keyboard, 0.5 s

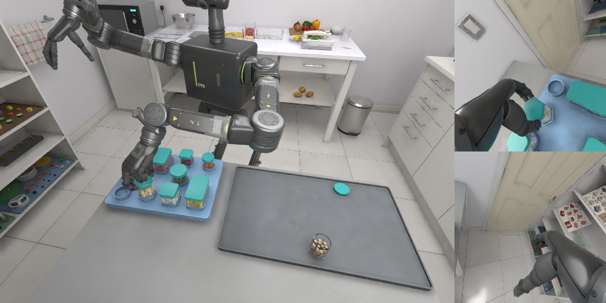R -534 274 801, 0 100 0, -77 0 -63, 96, tips 15 -12 123, 21 106 124, 4 106 125, -13 107 122, -28 104 102. L -270 535 490, 0 100 0, 63 0 77, 47, tips 15 -14 124, 23 -76 126, 6 -76 125, -10 -42 56, -22 -42 51. Base. Camera 644, 0 65 76, 100 0 0

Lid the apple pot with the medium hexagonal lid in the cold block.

L> d1 f12 x15
